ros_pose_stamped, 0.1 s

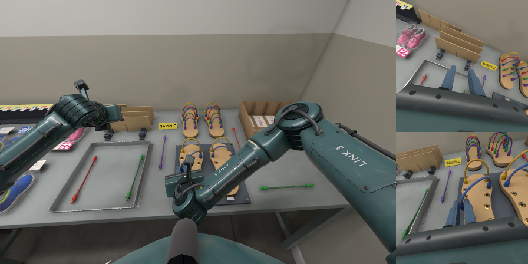R 442 29 78, 86 14 -49, 16 -99 0, 11. L 582 268 214, 76 12 -63, 17 -98 2, 30. Base. Camera 113 -6 538, 75 -5 -66, -7 -100 0
right_pose: {position: {x: 0.4424, y: 0.0292, z: 0.0780}, orientation: {x: -0.861, y: -0.069, z: -0.502, w: 0.039}}
right_gripper: {position: 0.0113}
left_pose: {position: {x: 0.5818, y: 0.2681, z: 0.2135}, orientation: {x: -0.900, y: -0.082, z: -0.427, w: 0.030}}
left_gripper: {position: 0.0296}
base: {forward: 0.0000, left: 0.0000, turn_left: 0.000}

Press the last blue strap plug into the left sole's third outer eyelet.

right_pose: {position: {x: 0.4421, y: 0.0296, z: 0.0782}, orientation: {x: -0.861, y: -0.069, z: -0.503, w: 0.041}}
right_gripper: {position: 0.0000}
left_pose: {position: {x: 0.5817, y: 0.2685, z: 0.2134}, orientation: {x: -0.900, y: -0.082, z: -0.427, w: 0.030}}
base: {forward: -0.0001, left: 0.0001, turn_left: 0.000}
